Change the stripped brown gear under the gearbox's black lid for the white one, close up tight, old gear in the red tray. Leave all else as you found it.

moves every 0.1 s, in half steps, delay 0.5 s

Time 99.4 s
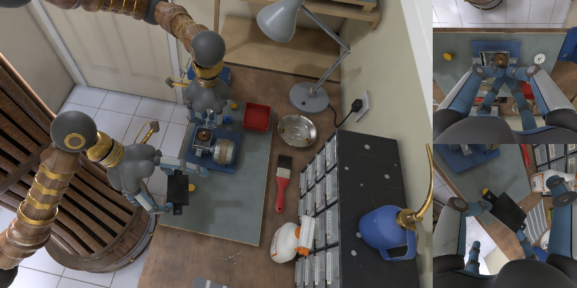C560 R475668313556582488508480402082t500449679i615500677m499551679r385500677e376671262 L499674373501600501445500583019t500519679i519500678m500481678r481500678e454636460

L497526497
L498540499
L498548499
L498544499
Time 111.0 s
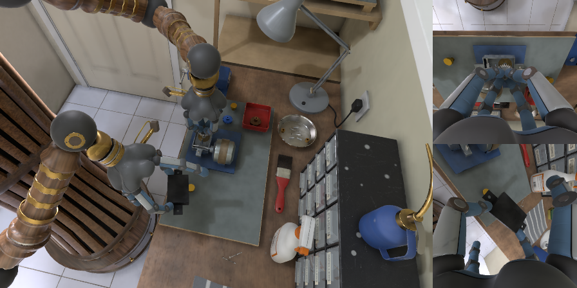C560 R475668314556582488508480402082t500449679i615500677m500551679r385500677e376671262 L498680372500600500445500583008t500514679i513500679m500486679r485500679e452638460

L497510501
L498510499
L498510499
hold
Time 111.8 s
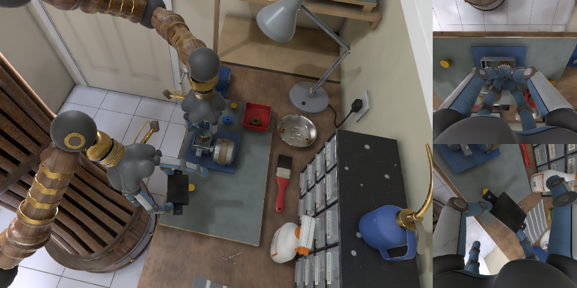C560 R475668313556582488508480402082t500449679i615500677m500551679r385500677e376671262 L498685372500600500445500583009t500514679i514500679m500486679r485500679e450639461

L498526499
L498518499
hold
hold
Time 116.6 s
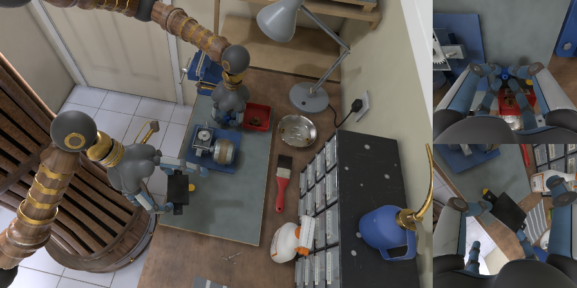C560 R475668313556582488508480402082t500449679i615500677m500551679r385500677e375671262 L520701396500600500445500583027t500523679i523500679m500476679r476500679e444637467

L498500499t500496497i492500497m500507496r507500496
L498498499t500492494i486500494m500513492r512500493
L498482499t500489494i483500492m500516491r516500492
L498460499t500491495i486500492m499514492r513500493
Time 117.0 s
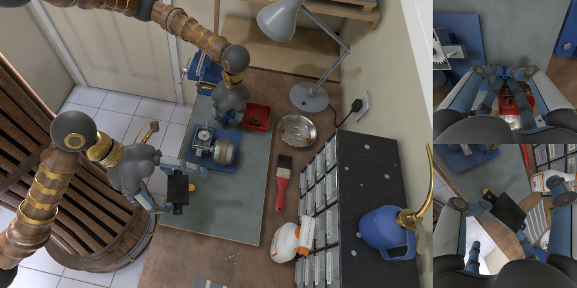C560 R475668313556582488508480402082t500449679i615500677m500551679r385500677e375671262 L520701396500600500445500583016t500517680i520500679m500481680r480500679e444636467

L496434499t500492496i488500494m499511494r511500494
L492416497
L484412484i487500493m500512493r512500494
L475420466t500491495i486500492m500514492r513500493
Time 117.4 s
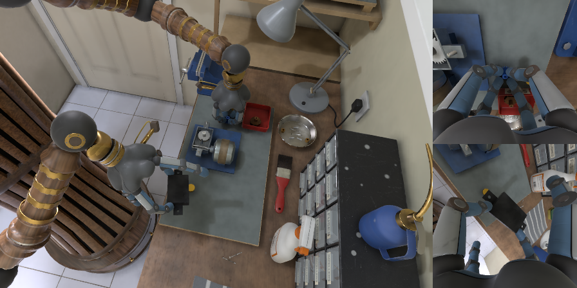C560 R475669313556582488508480402082t500449679i615500677m500551679r385500677e376671262 L521700396500600500445500583016t500517679i519500679m501482679r480500679e444636467

L458446444t500490494i484499491m499515491r515500492
L443472426t500489494m499516491
L434488419
L435496417
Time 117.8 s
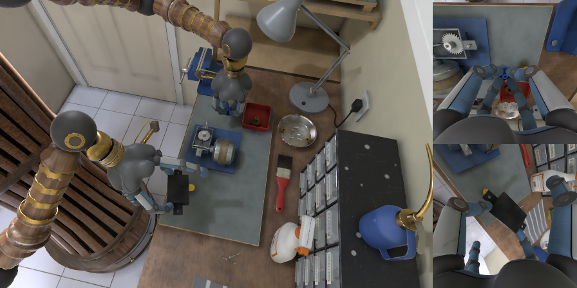C560 R475668314556582488508480402082t500449679i615500677m500551679r385500677e375671262 L519683395500600500445500583016t500517679i519501679m501482679r480500679e448631469

L438500420
L443506430
L463516454
L482524479t500491495i486500492m500514492r513500493
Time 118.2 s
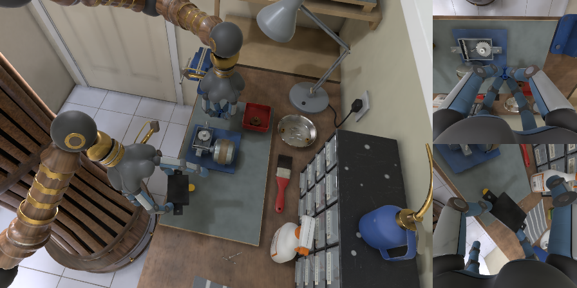C560 R475668313556582488508480402082t500449679i615500677m500551679r385500677e376671262 L508675380501600500445500583016t500517679i519500679m500482679r480500679e453632464

L491516495t500492496i487500493m500512493r512500494
Li488500494m499512494r511500494
hold
hold
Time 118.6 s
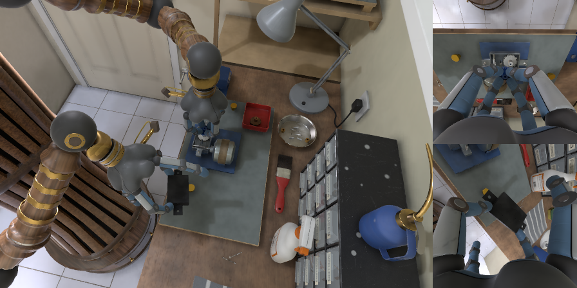C560 R475668313556582488508480402082t500449679i615500677m500551679r385500677e376671262 L498677366500600501445500583016t500517679i519500679m500482679r480500679e458637456

L497508497
L496516499
L496514501
L497510501
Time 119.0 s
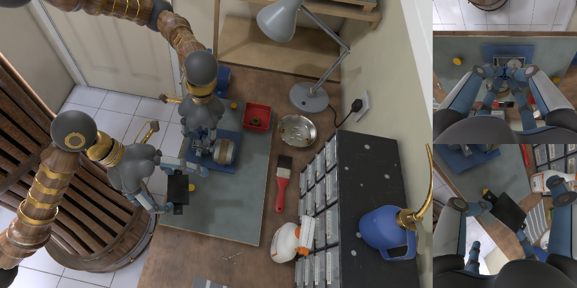C560 R475668314556582488508480402082t500449679i615500677m500551679r385500677e376671262 L497679365500600500445500583016t500517679i519500679m501482679r480500679e457638456

L498510499
L496510499
L496506499
hold
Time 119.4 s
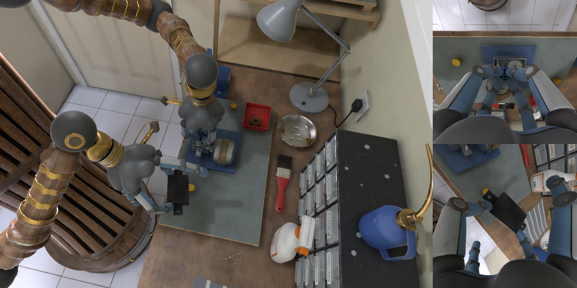C560 R475668313556582488508480402082t500449679i615500677m500551679r385500677e376671262 L497682365500600500445500583016t500517679i519500680m500482679r480500679e455639456

hold
L496510499
L496524499
L498526499
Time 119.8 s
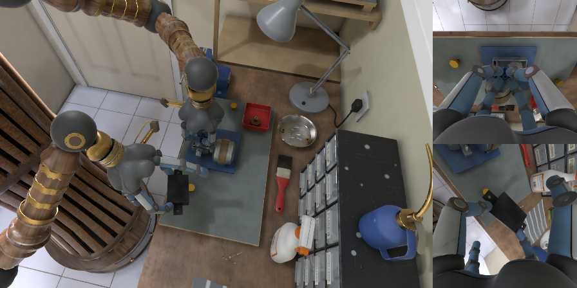C560 R475668313556582488508480402082t500449679i615500677m500551679r385500677e376671262 L497685365500600500445500583016t500517679i519500680m500482679r480500679e455640456

Rm501481494 L498520499
L496508499
hold
hold
L498500499r512500494
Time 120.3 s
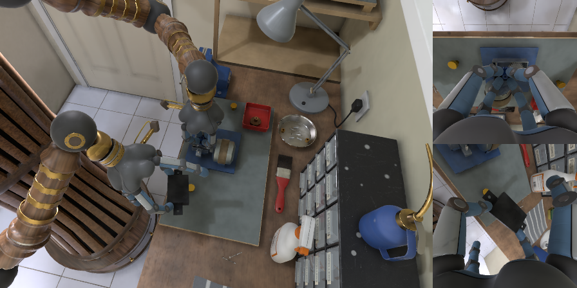C560 R475668314556582488508480402082t500449679i615500677m500551679r385500677e376671262 L497688365500600500445500583016t500517679i519500679m500482679r480500679e453641456

Lt500495497i492500495m500508495r508500495
Lt500502499i500500498m500500498r501500498
Lt500506500i505500500m500495500r496500500
Lt500507500i506500500m501493500
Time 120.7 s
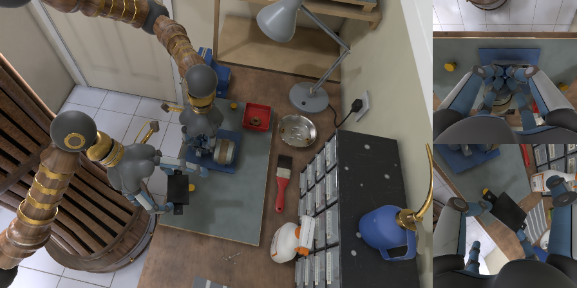C560 R475668313556582488508480402082t500449679i615500677m500551679r385500677e376671262 L497690365500600500445500583016t500517679i518500679m500482679r480500679e453641456

R497498503 L497496501r495500501
R497500516503502499500 L496482499i505499501r498500500
R499502534504504499500 L498466499
R499504559504508499500 L502448507i501500500
R500506580507510498500e540486530 L509440522i499500500
